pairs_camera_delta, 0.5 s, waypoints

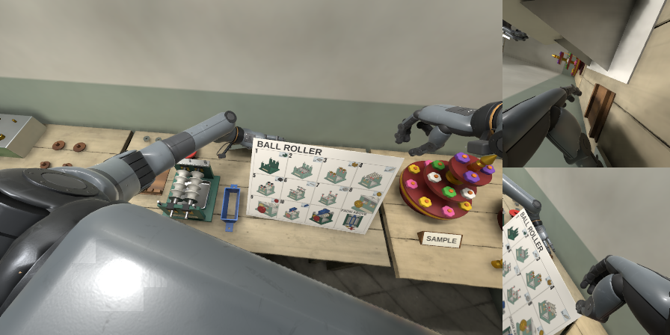R 374 -55 491, 1 50 87, -29 -83 48, 21, tips 17 28 123, 25 66 125, 6 65 125, -13 40 67. L 53 -87 880, 40 4 92, -90 -19 40, 96, tips 16 37 106, 32 -130 106, 6 -131 108, -20 -130 104. Base. Head 22 60. Camera 1546, 0 -50 -87

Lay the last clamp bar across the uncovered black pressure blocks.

R: position x=+0 y=+0 z=+0 grip=+1 thumb thumb_x=+0 thumb_y=+0 thumb_z=+0 index index_x=+0 index_y=+0 index_z=+0 middle middle_x=+0 middle_y=+0 middle_z=+0 ring ring_x=+0 ring_y=+0 ring_z=+0 | L: position x=-11 y=+13 z=-5 rotation rx=-0.3 ry=+0.3 rz=-0.4 thumb thumb_x=+4 thumb_y=+1 thumb_z=-1 index index_x=+0 index_y=+0 index_z=+0 middle middle_x=+0 middle_y=+0 middle_z=+0 ring ring_x=+0 ring_y=+0 ring_z=+0 | base forward=+0 left=+0 turn_left=+0.0
